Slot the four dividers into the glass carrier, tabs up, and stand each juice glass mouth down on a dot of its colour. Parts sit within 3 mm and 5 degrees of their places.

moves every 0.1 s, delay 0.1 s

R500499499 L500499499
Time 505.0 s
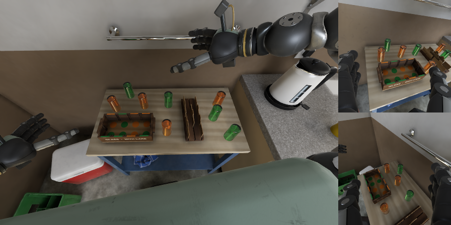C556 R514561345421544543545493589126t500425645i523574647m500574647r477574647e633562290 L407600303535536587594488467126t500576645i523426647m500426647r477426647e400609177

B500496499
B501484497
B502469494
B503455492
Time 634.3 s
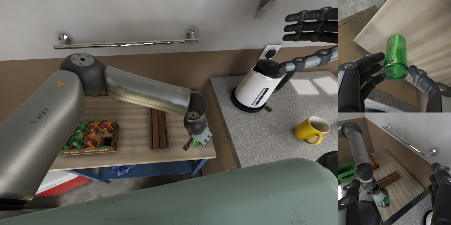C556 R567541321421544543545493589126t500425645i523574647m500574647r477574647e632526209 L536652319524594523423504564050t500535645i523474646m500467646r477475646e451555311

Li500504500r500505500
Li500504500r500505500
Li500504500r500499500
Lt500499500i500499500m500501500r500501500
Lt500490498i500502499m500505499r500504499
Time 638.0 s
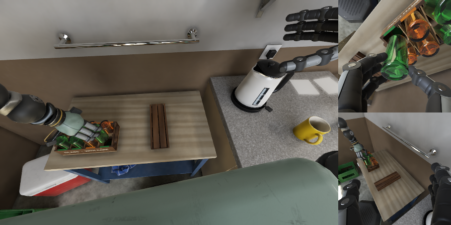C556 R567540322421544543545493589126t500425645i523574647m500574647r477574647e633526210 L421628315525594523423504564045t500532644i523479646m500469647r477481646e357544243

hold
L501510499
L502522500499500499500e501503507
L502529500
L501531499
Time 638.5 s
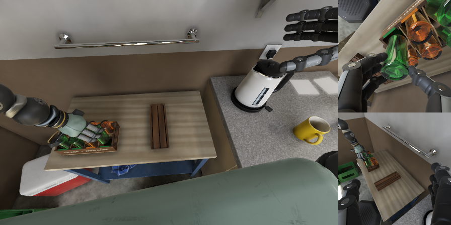C556 R567540322421544543545493589126t500425645i523574647m500574647r477574647e633526210 L421634315525594522423505564045t500532644i523479646m500469647r477481646e358546246

L500530498
L500527498
L500518499
L500510499
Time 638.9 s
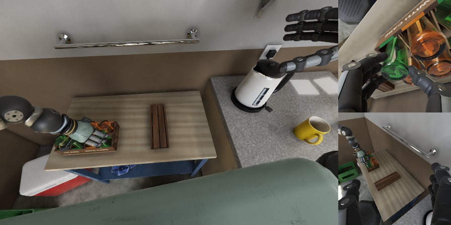C556 R567541321421544543545493589126t500425645i523574647m500574647r477574647e633526210 L422647315525594522423506564045t500532644i523479646m500469647r477481646e359550248

L500504499
hold
hold
Lt500484496i500509497m500509498r500507498
Lt500495499i500503499m500503499r500503499
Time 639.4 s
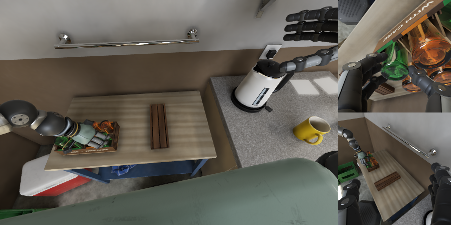C556 R567541321421544543545493589126t500425645i523574647m500574647r477574647e633526210 L422649315525594522423505564046t500532644i523478646m500469647r477481646e359551248

Lt500501500i500499500m500499500r500499500
hold
Li500499500m500499500r500499500
Lt500501500i500499500m500499500r500499500
Lt500502500i500497500m500497500r500497500
Lt500507500i500491500m500494500r500490500
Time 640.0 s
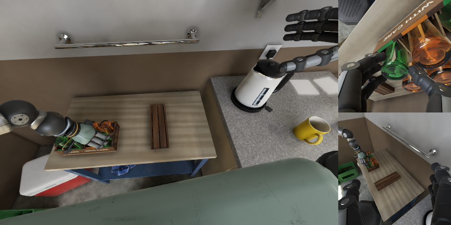C556 R567541321421544543545493589126t500425645i523574647m500574647r477574647e633526210 L422649315525594523423505564050t500535645i523477647m500467647r477479647e359551248

L500499499t500511500i500484500m500491500r500483500
L500493499r500483500
L500481499t500505500m500496500
L494470497501499500500t500501500m500499500
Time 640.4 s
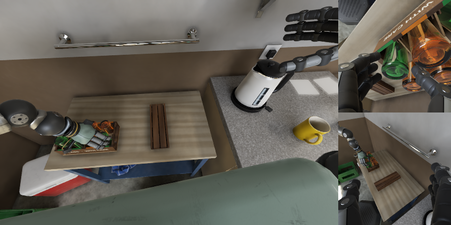C556 R567541321421544543545493589126t500425645i523574647m500574647r477574647e633526210 L422647315525594523423505564067t500543645i523463647m500459647r477463647e358549247

L482463491501498500500t500499500m500501500r500498500
L469463485502497500500t500498500
L461467481503496500500
L458472479502495499500
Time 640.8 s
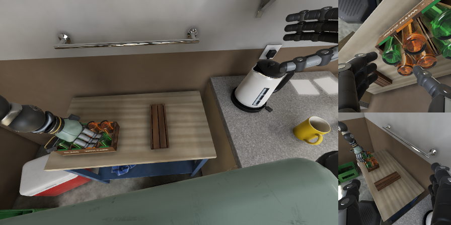C556 R567541321421544543545493589126t500425645i523574647m500574647r477574647e633526209 L412632311524593526421504561066t500543645i523461647m500459647r477460647e355548228

L456475479502495499500
L455478480503496500500
L454481479503496500500
L454482479502495500500e510515461
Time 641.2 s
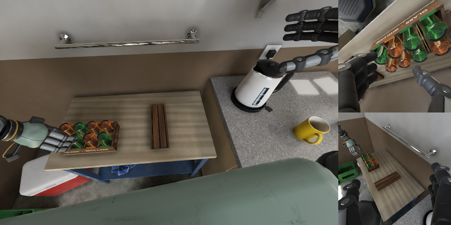C556 R567541322421544543545493589126t500425645i523574647m500574647r477574647e633526210 L393622302523592532417502556065t500542645i523461647m500459647r477460647e358552207

L454485478502495500500e510512465
L459489480502497500500e509504472
L466494483501498500500e507495479
L478496490501498500500
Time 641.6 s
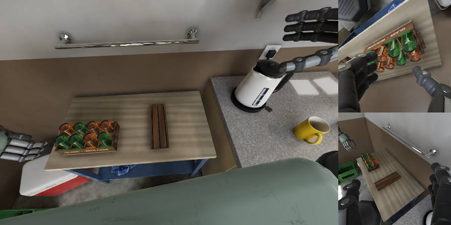C556 R567541322421544543545493589126t500425645i523574647m500574647r477574647e633526210 L374616293522591536414500551065t500542645i523461647m500459647r477460647e361555194

L490498496
hold
L501500500500500501500
hold
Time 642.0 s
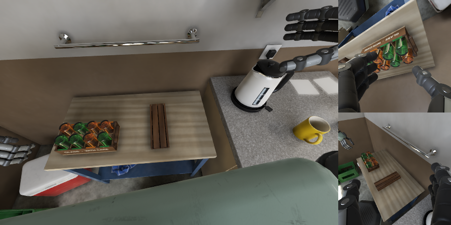C556 R567540322421544543545493589126t500425645i523574647m500574647r477574647e633526210 L370615292522590537413500550065t500542645i523461647m500459647r477460647e362554193

hold
hold
L501499500
L501499501
hold
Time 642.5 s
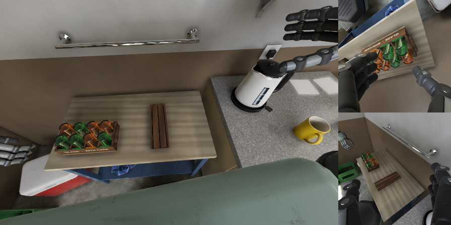C556 R567540322421544543545493589126t500425645i523574647m500574647r477574647e633526210 L370615292521591537413500550065t500542645i523461647m500459647r477460647e362554193

hold
hold
hold
hold
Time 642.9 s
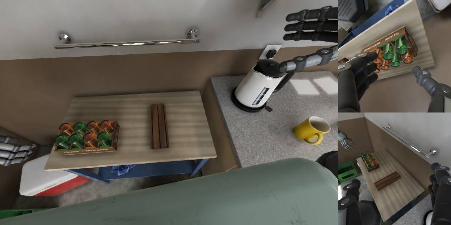C556 R567540322421544543545493589126t500425645i523574647m500574647r477574647e633526210 L370615292521591537413500550065t500542645i523461647m500459647r477460647e362554193

hold
hold
hold
hold
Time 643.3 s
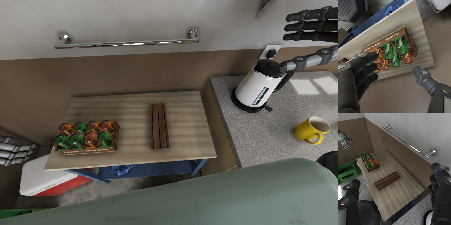C556 R567540322421544543545493589126t500425645i523574647m500574647r477574647e633526210 L370615292521591537413500550065t500542645i523461647m500459647r477460647e362554193

done
